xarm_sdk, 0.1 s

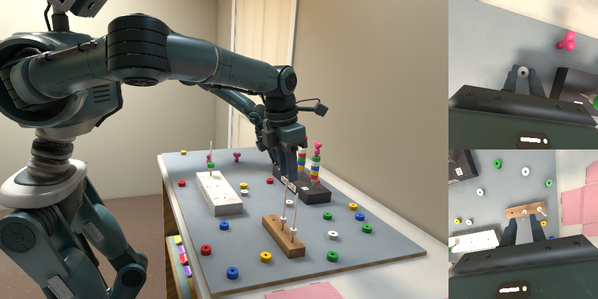R 574 -237 185, 21 5 -98, 22 -97 0, 28. L 674 249 29, 41 10 -91, 23 -97 -1, 23. Base. Camera 367 -906 460, 8 95 -31, 100 -8 2
right.set_servo_cartesian([573.9, -237.4, 185.3, 179.9, -12.2, 12.9])
right.set_gripper_position(215)
left.set_servo_cartesian([674.2, 248.5, 29.4, -179.6, -24.8, 13.2])
left.set_gripper_position(174)
base.move(0.0, 0.0, 0.0)

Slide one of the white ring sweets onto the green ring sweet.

right.set_servo_cartesian([573.9, -237.1, 185.5, 179.9, -12.2, 12.9])
left.set_servo_cartesian([670.5, 246.9, 43.4, -179.6, -24.8, 13.1])
left.set_gripper_position(146)
base.move(0.0, -0.1, 0.0)
